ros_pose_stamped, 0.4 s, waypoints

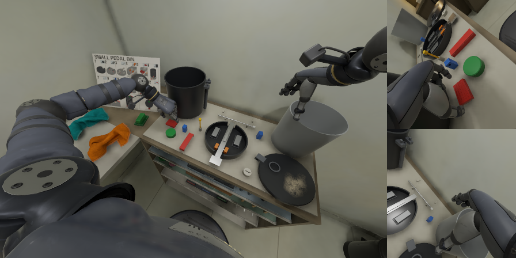R 536 -114 282, 0 0 -100, 96 30 0, 96, tips 15 -12 123, 21 106 124, 4 106 125, -13 107 122, -28 104 102. L 500 335 53, 21 -2 -98, 4 100 -1, 46, tips 15 -5 124, 15 -89 126, 7 -44 74, -10 -40 66, -21 -39 59. Base. Camera 120 32 545, 58 26 -77, 41 -91 0
right_pose: {position: {x: 0.5360, y: -0.1142, z: 0.2820}, orientation: {x: -0.594, y: -0.805, z: -0.001, w: 0.000}}
right_gripper: {position: 0.0960}
right_thumb: {thumb_x: 0.0150, thumb_y: -0.0120, thumb_z: 0.1231}
right_index: {index_x: 0.0211, index_y: 0.1056, index_z: 0.1242}
right_middle: {middle_x: 0.0040, middle_y: 0.1063, middle_z: 0.1253}
right_ring: {ring_x: -0.0125, ring_y: 0.1067, ring_z: 0.1216}
right_little: {little_x: -0.0281, little_y: 0.1044, little_z: 0.1022}
left_pose: {position: {x: 0.4999, y: 0.3354, z: 0.0533}, orientation: {x: 0.020, y: 0.994, z: -0.006, w: 0.105}}
left_gripper: {position: 0.0463}
left_thumb: {thumb_x: 0.0151, thumb_y: -0.0049, thumb_z: 0.1242}
left_index: {index_x: 0.0151, index_y: -0.0889, index_z: 0.1257}
left_middle: {middle_x: 0.0066, middle_y: -0.0435, middle_z: 0.0741}
left_ring: {ring_x: -0.0097, ring_y: -0.0398, ring_z: 0.0660}
left_little: {little_x: -0.0214, little_y: -0.0390, little_z: 0.0594}
base: {forward: 0.0000, left: 0.0000, turn_left: 0.000}

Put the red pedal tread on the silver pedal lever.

right_pose: {position: {x: 0.5358, y: -0.1145, z: 0.2820}, orientation: {x: -0.594, y: -0.805, z: -0.001, w: 0.000}}
left_pose: {position: {x: 0.5009, y: 0.3339, z: 0.0243}, orientation: {x: 0.020, y: 0.994, z: -0.002, w: 0.103}}
left_gripper: {position: 0.0466}
left_thumb: {thumb_x: 0.0152, thumb_y: -0.0047, thumb_z: 0.1242}
left_index: {index_x: 0.0152, index_y: -0.0891, index_z: 0.1257}
left_middle: {middle_x: 0.0065, middle_y: -0.0438, middle_z: 0.0739}
left_ring: {ring_x: -0.0098, ring_y: -0.0406, ring_z: 0.0658}
left_little: {little_x: -0.0209, little_y: -0.0392, little_z: 0.0586}
base: {forward: -0.0001, left: 0.0000, turn_left: 0.000}
